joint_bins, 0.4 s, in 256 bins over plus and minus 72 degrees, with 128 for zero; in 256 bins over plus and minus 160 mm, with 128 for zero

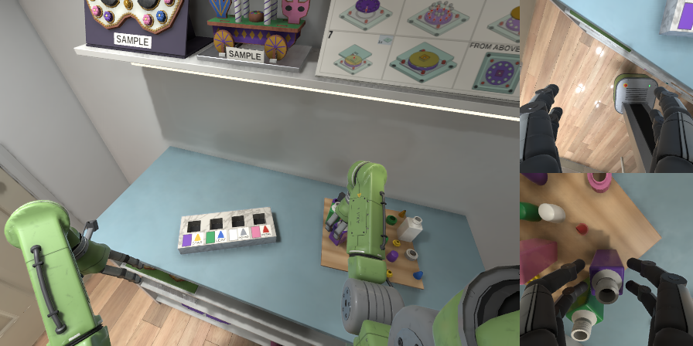R joints 23 -12 68 54 126 141 -9, 470 -364 86, 0 0 -100, -36 93 0, 57, tips 18 -37 147, 18 36 147, -18 36 147, -18 -37 147. L joints 23 -39 96 61 72 -162 139, 395 333 166, 0 0 -100, 0 -100 0, 126, tips 18 74 147, 18 -74 147, -18 -74 147, -18 74 147. Torso joints 786. Base. Head -10 45. Camera 113 -14 765, 70 -12 -71, -17 -99 0

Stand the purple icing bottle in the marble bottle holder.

128 128 128 128 128 128 128 101 128 133 128 128 123 128 128 123 128 128 133 128 128 128 128 128 128 128 128 255 128 128 128 128 128 128 128 128 128 128 128 128 128 128 128 128 128 128
